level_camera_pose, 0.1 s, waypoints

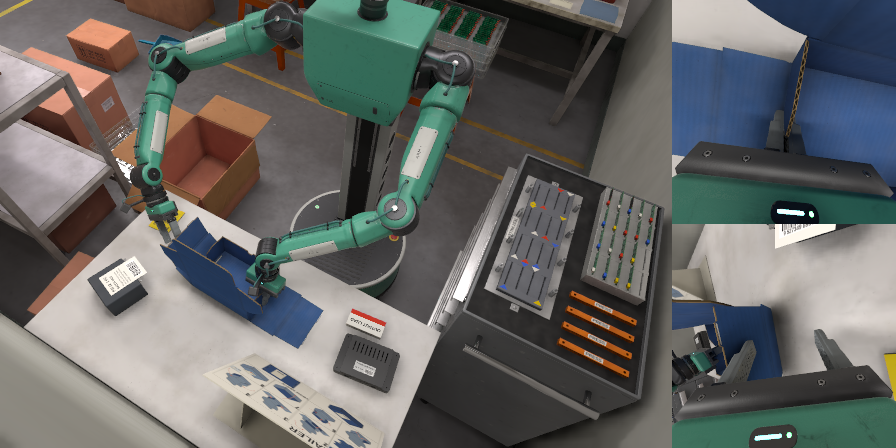R -448 1155 714, 32 74 -60, -67 62 41, 79. L -160 1231 551, -14 96 -23, -87 0 49, 3. Base. Camera 1249, 4 82 56, 100 -5 0
R388789428532574440433562541079 L460808388486596477413500549003 B500500500

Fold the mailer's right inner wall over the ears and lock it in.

R395789424533573440434563540080 L460810388487596475413501549000
